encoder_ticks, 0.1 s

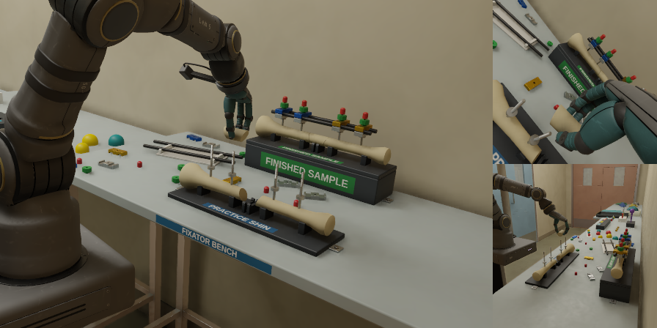R joints -96 -29 -83 112 -37 37 10, 493 32 173, 0 0 -100, 96 29 0, 21, tips 13 22 104, 20 56 105, 6 55 105. Torso joints 527. Base. Camera -184 -685 423, 67 67 -31, 72 -69 7
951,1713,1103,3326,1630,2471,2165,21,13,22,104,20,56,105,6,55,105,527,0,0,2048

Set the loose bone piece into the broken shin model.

976,1735,1029,3358,1610,2409,2196,6,14,30,103,19,52,104,5,50,103,527,0,0,2048
